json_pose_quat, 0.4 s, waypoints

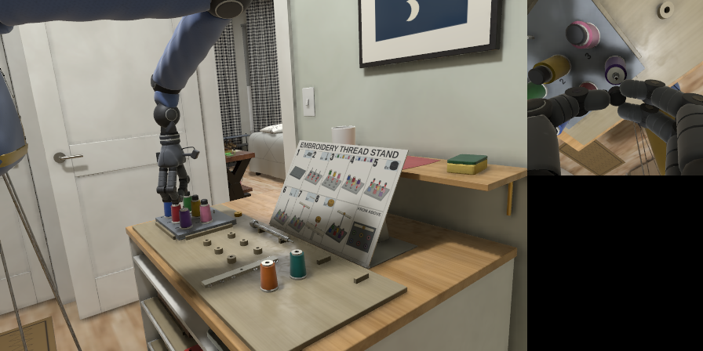R 549 23 126, -1 -1 -100, -60 -80 1, 9, tips 0 -17 158, 15 14 160, -15 14 160. Camera 343 -1099 422, 40 89 -21, 90 -42 -8
{"arm": {"position": [0.549, 0.023, 0.126], "rotation": [0.004, 0.948, -0.318, -0.002], "gripper": 0.009, "thumb": [0.000, -0.017, 0.158], "index": [0.015, 0.014, 0.160], "middle": [-0.015, 0.014, 0.160]}}

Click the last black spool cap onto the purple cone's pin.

{"arm": {"position": [0.553, 0.021, 0.124], "rotation": [0.009, 0.948, -0.318, -0.006], "gripper": 0.000, "thumb": [0.000, -0.013, 0.155], "index": [0.015, 0.009, 0.156], "middle": [-0.015, 0.008, 0.156]}}
